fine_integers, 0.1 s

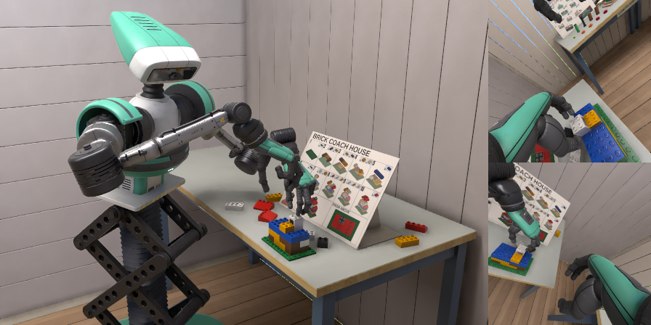R 521 -151 1029, 1 1 -100, 80 60 1, 44, tips 15 17 124, 24 77 125, 6 77 125, -10 40 66, -22 39 60. L 504 52 887, 0 -1 -100, -77 63 0, 40, tips 15 -17 125, 23 -72 126, 6 -72 125, -10 -42 57, -22 -41 52. Base. Camera 894 -1172 1426, -40 87 -30, 91 41 -1
52111,-15058,102868,13984,28115,144,4433,1459,1733,12405,2413,7661,12546,600,7672,12537,-976,4020,6616,-2153,3915,5957,50419,5178,88712,13429,-28340,104,4031,1460,-1712,12453,2328,-7244,12560,633,-7241,12508,-972,-4199,5669,-2206,-4106,5204,0,0,0

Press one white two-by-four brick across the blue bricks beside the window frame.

51993,-15055,103227,13993,28131,114,4449,1452,1755,12403,2410,7666,12543,597,7667,12541,-985,4069,6544,-2106,3860,5940,46794,9157,90274,11830,-29129,61,6478,1460,-512,12453,2328,-8743,12560,633,-8741,12508,-971,-4099,6069,-2106,-3906,5804,-5,-7,4
